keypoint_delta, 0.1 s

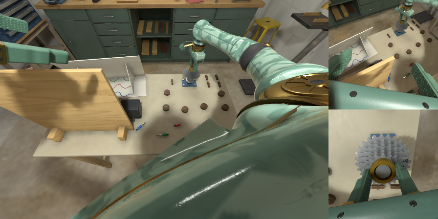R 178 486 608, 0 100 0, -24 0 97, 43. L -227 115 218, 38 61 69, 80 15 -58, 110. Base. Camera 621, 0 85 53, 100 0 0

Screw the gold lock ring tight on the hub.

R500501499480499479519499520 L500500500 B500500500
